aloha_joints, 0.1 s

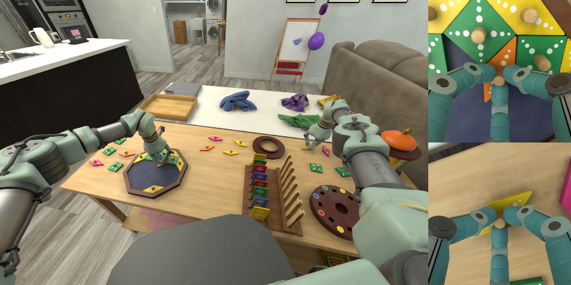R joints 80 45 -108 14 -91 82 -74, 562 -645 27, 11 -9 -99, -94 -32 -7, 9, tips 0 -13 147, 11 6 147, -10 6 148. L joints 83 22 -96 70 -119 86 -60, 617 126 37, 8 -8 -99, 13 -99 9, 9, tips 0 13 146, 11 -7 147, -10 -6 147. Torso joints 265. Base. Head -12 43. Camera 108 -19 586, 71 -15 -68, -21 -98 0
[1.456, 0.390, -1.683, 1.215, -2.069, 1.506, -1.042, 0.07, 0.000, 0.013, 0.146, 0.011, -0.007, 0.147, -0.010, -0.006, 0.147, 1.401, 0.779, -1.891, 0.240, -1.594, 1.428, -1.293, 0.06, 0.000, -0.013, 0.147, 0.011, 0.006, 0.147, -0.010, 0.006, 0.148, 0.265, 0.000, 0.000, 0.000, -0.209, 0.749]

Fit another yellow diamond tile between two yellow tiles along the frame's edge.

[1.455, 0.387, -1.683, 1.209, -2.069, 1.506, -1.043, 0.10, 0.000, 0.016, 0.146, 0.013, -0.007, 0.147, -0.012, -0.008, 0.147, 1.388, 0.758, -1.885, 0.190, -1.586, 1.436, -1.324, 0.00, 0.000, -0.010, 0.145, 0.006, 0.003, 0.144, -0.005, 0.003, 0.145, 0.265, 0.000, 0.000, 0.000, -0.208, 0.749]
